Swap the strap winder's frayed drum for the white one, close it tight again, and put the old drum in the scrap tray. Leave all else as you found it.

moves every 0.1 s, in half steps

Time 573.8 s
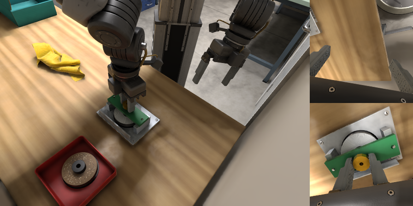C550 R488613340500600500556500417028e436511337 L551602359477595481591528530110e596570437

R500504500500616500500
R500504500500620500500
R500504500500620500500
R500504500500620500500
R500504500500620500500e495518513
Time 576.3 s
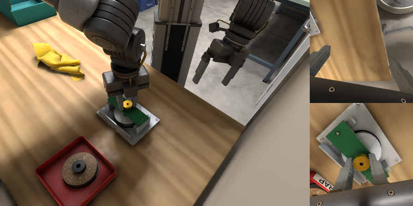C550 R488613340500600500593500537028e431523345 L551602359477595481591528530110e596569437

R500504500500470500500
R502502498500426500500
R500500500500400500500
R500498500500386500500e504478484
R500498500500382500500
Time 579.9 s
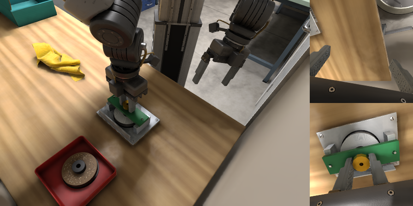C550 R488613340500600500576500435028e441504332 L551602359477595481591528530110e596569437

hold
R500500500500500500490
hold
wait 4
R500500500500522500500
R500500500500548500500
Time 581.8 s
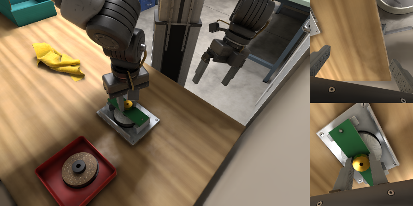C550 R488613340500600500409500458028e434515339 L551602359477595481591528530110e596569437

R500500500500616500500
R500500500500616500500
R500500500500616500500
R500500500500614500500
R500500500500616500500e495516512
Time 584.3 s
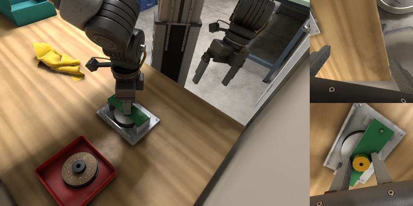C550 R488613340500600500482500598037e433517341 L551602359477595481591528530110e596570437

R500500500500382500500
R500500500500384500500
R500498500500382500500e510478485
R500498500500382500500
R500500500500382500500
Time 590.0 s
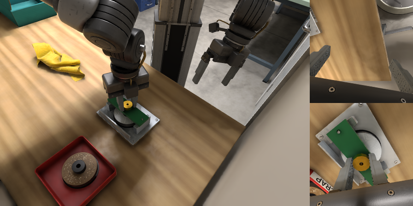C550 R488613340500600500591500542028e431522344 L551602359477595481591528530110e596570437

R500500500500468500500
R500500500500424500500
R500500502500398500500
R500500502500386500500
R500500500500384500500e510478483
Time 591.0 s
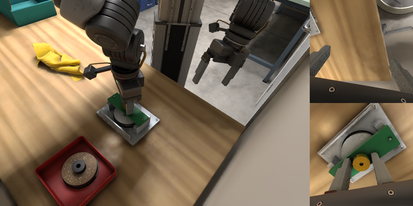C550 R488614340500600500452500588037e434514338 L551602359477595481591528530110e596569437

R500498500500382500500
R500500500500382500500
R500500500500382500500e516476484
R500500500500384500500
R500498500500384500500
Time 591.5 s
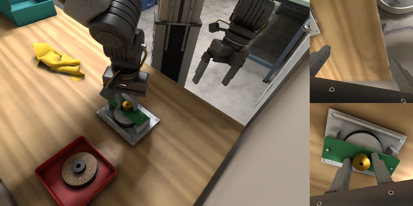C550 R488614340500600500400500505037e438508334 L551602359477595481591528530110e596569437

R500500500500384500500
R500500500500384500500e507492495
R500500500500384500500
R500500500500384500500e500496498
R500498500500382500500e500496498
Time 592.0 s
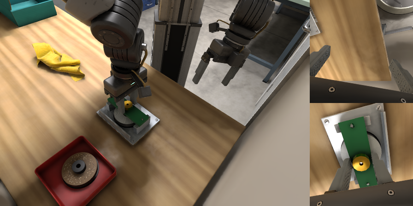C550 R488614340499600500442500418037e440505332 L551602359477595481591528530110e596569437

R500500500500382500500e494504503
R500500500500382500500
R500500500500384500500e500496498
R500498500500382500500e498502502
R500500502502388500500
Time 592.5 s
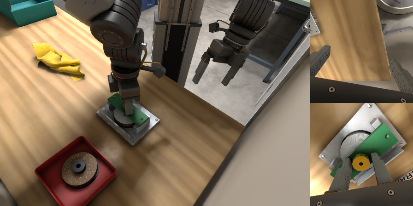C550 R488613340500600499540500408037e440505333 L551602359477595481591528530110e596570437

R500500502502406500500
R500500498500430500500
R500500500500462500500
hold
hold
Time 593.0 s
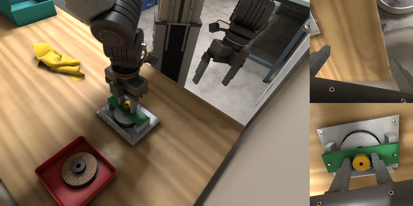C550 R488613340500600500580500440037e441503332 L551602359477595481591528530110e596569437

R500500500500500500485
hold
hold
hold
hold
hold
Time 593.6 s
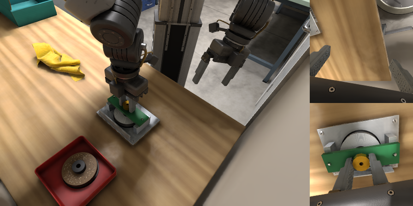C550 R488614340500600500580500440028e442503331 L551602359477595481591528530110e596569437

R500500500500524500490
R500500500500550500500
R500500500500580500500
R500500500500602500500
R500500500500614500500
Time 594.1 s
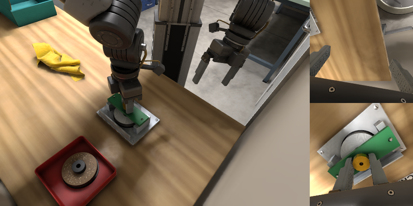C550 R488614340500600500532500405028e439506333 L551602359477595481591528530110e596570437

R500500500500616500500
R500500500500616500500e489518513
R500500500500616500500
R500500500500618500500
R500500500500618500500
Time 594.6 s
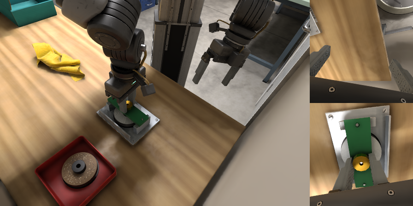C550 R488614340500600500437500423028e435512337 L551602359477595481591528530110e596569437

R500500500500618500500
R500500500500618500500
R500500500500616500500e493518511
R500500500500616500500
R500500500500616500500
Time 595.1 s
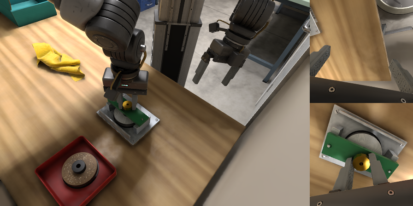C550 R488614340500600500401500513028e433517341 L551602359477595481591528530110e596570437

R500500500500616500500
R500500500500618500500
R500500500500618500500e497516512
R500500500500616500500
R500500500500616500500e497510508
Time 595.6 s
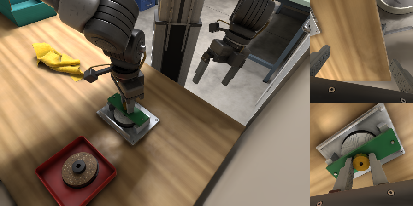C550 R488614340500600500459500591028e431522344 L551602359477595481591528530110e596570437

R500500500500618500500e500500500
R500500500500616500500
R500500500500616500500e500500500
R500500500500616500500e500498498
R500500500500618500500
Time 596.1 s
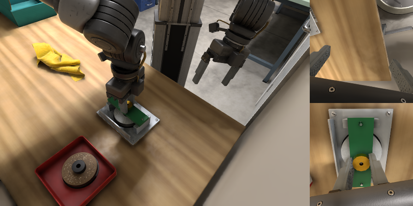C550 R488614340500600500556500583028e431522344 L551602359477595481591528530110e596570437

R500500500500614500500e500498498
R500500502500594500500
R500500502500566500510e500496498
R500500502500518500509
R500500502500468500500
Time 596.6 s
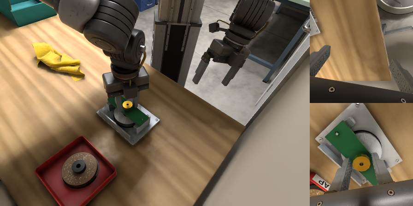C550 R488614340500600500590500543037e431522344 L551602359477595481591528530110e596570437

R500500500500426500500
R500500500500400500500
R500500498500388500500e506478485
R500498500500386500500
R502498500500386500500
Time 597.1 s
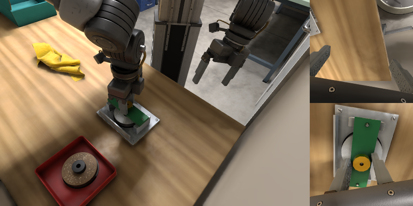C550 R488614340500600500524500597037e432518342 L551602359477595481591528530110e596569437

R502500500500386500500
R500500500500386500500e510478483
R500498500500386500500
R500498500500386500500
R500500500500386500500
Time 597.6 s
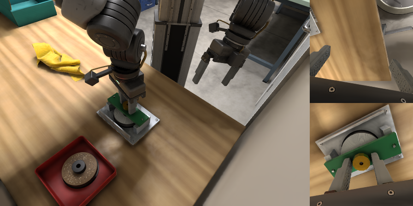C550 R488614340500600500432500573037e435513338 L551602359477595481591528530110e596570437

R498500500500386500500e512478485
R500500500500386500500
R500498500500386500500
R500500500500386500500
R500498500500386500500e518474484
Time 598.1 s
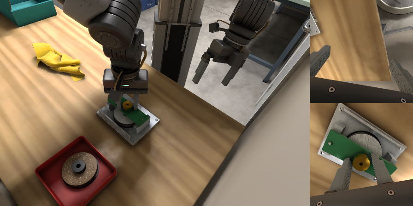C550 R488614340500600500401500483037e438508335 L551602359477595481591528530110e596570437

R500500502500386500500
R500498500500386500500e505490494
R500500500500386500500
R500500500500386500500e500500500
R500500500500386500500e500496498
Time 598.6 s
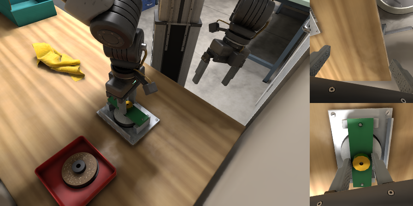C550 R488614340500600500460500408037e440505333 L551602359477595481591528530110e596569437

R500500500500386500500e500496498
R500498500500390500500e498502502
R502498500500408500500
R500500500500432500500
R500500500500462500500
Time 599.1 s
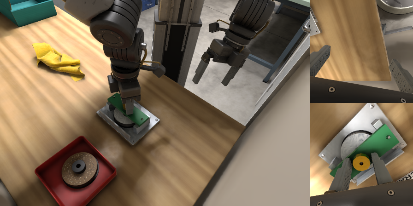C550 R488613340500600500537500407037e440505332 L551602359477595481591528530110e596569437

hold
hold
R500500500500500500485
hold
hold
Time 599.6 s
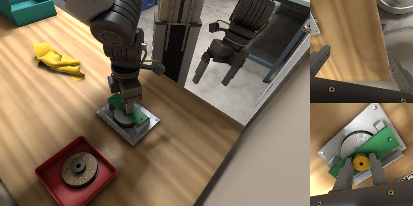C550 R488613340500600500540500408028e441504332 L551602359477595481591528530110e596569437

hold
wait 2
R500500500500524500490
R500500500500550500500
R500500500500582500500
R500500500500604500500
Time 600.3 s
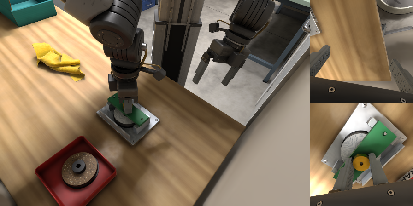C550 R488613340500600500510500400028e439506333 L551602359477595481591528530110e596569437

R500500500500616500500
R500500500500618500500
R500500500500618500500e489518513
R500500502500618500500
R500500502500620500500
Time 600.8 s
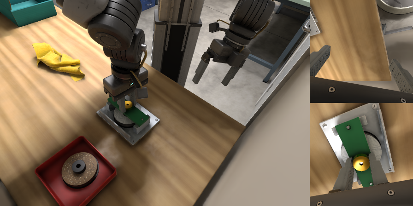C550 R488614340500600500420500439028e436512337 L551602359477595481591528530110e596569437

R500500502500620500500
R500500502500620500500
R500500502500618500500e491518513
R500500502500618500500
R500500502500618500500
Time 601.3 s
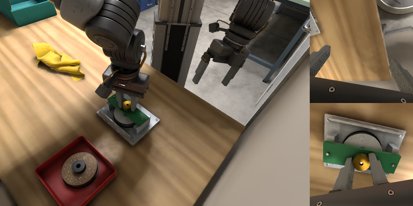C550 R488614340500600500407500538028e433517341 L551602359477595481591528530110e596569437

R500500502500618500500
R500500502500618500500
R500500502500620500500e495516512
R500500500500620500500
R500500500500620500500e500506504
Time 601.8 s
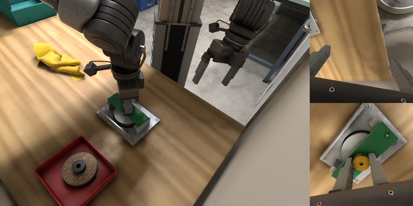C550 R488614340500600500485500599028e431522344 L551602359477595481591528530110e596570437

R500500500500616500500e500500500
R500500500500598500500
R500500500500578500500
R500500500500564500500e500502502
R500500500500558500500e503490492
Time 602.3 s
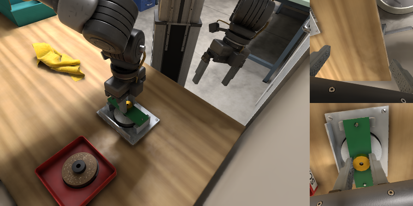C550 R488614340500600500560500580028e431523345 L551602359477595481591528530110e596570437

R500500500500552500500
R500500500500548500500
R500500500500542500500
R500500500500536500500
R500500500500522500500
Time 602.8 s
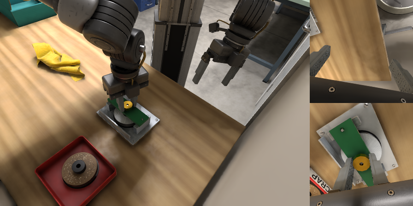C550 R488614340500600500585500553029e431523345 L551602359477595481591528530110e596570437

R500500500500510500500
hold
hold
R500500500500504500513
hold
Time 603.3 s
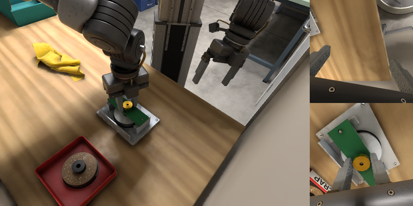C550 R488614340500600500587500549040e431523345 L551602359477595481591528530110e596570437

hold
hold
R500494500e503490492
R500484500e501478486
R502462498500500500540e501460476
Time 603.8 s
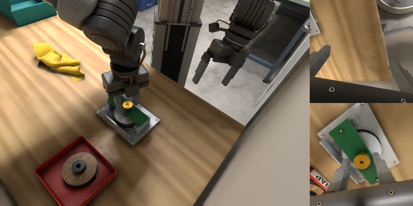C550 R488612340500600500587500549042e431521344 L551602359477595481591528530110e596570437

R502438500500500500540e502438466
R504414502500500500540e505410452
R503400506500498500540e512388447
R508406519500500500540e521390452
R516424536502500500540e532418463
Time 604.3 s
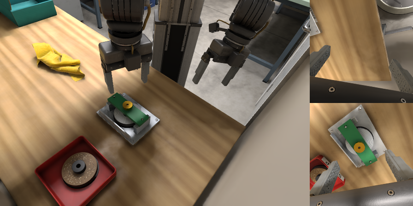C550 R489590342501600499587500549092e433499333 L551602359477595481591528530110e596570437

R519454544e539452474
R518480538e538472480
R512496523e527488489
R505500511500500500500e513496495
hold
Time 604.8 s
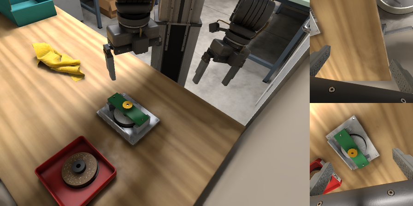C550 R492586349500600500587500549110e440492329 L551602359477595481591528530110e596570437

hold
hold
hold
hold
hold
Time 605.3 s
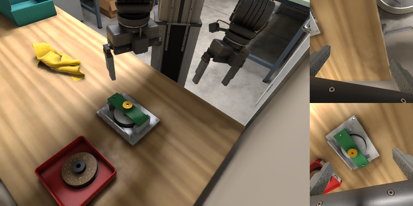C550 R492586349500600500587500549110e440492329 L551602359477595481591528530110e596569437

hold
hold
hold
hold
hold
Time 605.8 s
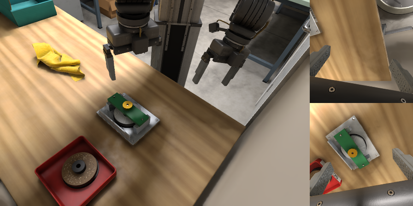C550 R492586349500600500587500549110e440492329 L551602359477595481591528530110e596569437

done
